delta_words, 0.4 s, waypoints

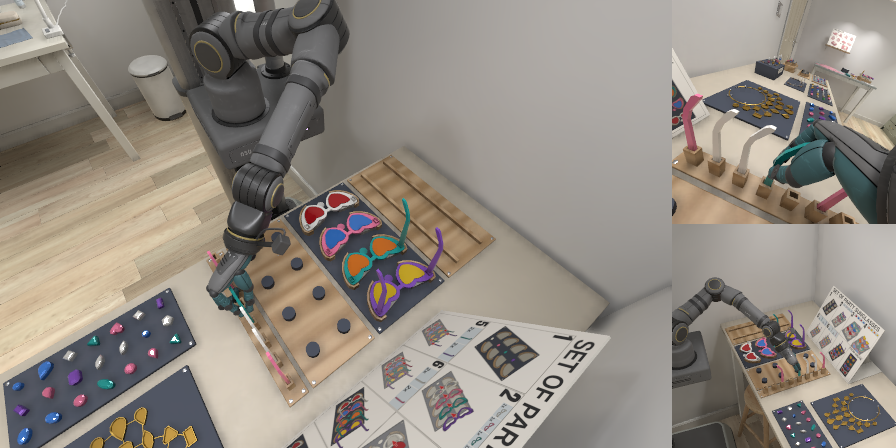R -169 522 186, 22 90 -37, -86 0 -51, 0, tips 13 31 105, 14 45 106, 5 36 62. Base. Camera 1434, -1 82 57, 100 2 0

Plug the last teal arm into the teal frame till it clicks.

R right 1 up 41 away 1t501508498i502491498m500500497 B500500500
